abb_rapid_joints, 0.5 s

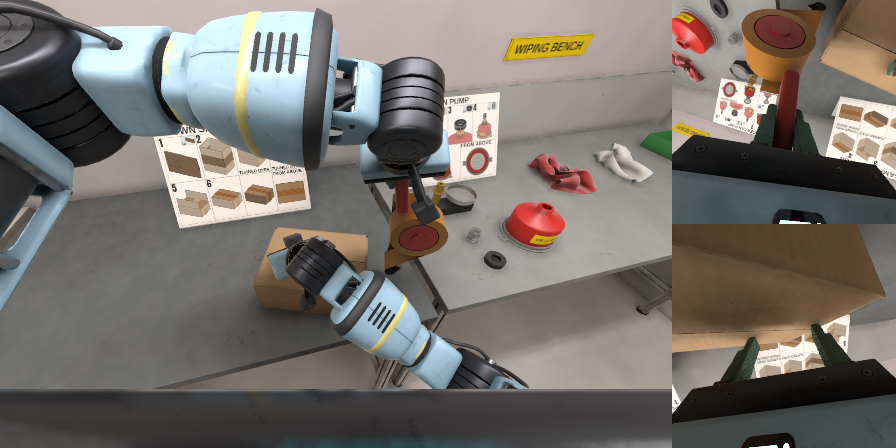R joints 38 -3 -52 98 0 -74 30, 475 109 119, 67 36 -65, -47 88 0, 72. L joints 117 3 -96 97 72 -72 98, 458 -113 332, 58 -22 -78, 10 97 -20, 22. Torso joints 520. Base. Head 0 45. Camera 87 0 597, 71 0 -71, 0 -100 0
T_ROB_R: MoveAbsJ [37.6,-3.2,-52.5,97.6,-0.4,-74.5,30.1], vmax, fine, tool0;
T_ROB_R: g_MoveTo 72.5;
T_ROB_L: MoveAbsJ [116.9,3.2,-96.3,96.6,71.7,-72.2,97.6], vmax, fine, tool0;
T_ROB_L: g_MoveTo 21.8;
Set_torso [519.8];
Set_base [0.0,0.0,0.0];
Set_head [0.0,45.0];

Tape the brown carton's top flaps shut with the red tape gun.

T_ROB_R: MoveAbsJ [37.5,-3.3,-52.6,95.9,0.1,-74.4,29.9], vmax, fine, tool0;
T_ROB_L: MoveAbsJ [116.0,-3.7,-99.5,91.5,71.0,-75.7,95.8], vmax, fine, tool0;
T_ROB_L: g_MoveTo 0.2;
Set_torso [519.0];
Set_head [0.0,44.9];
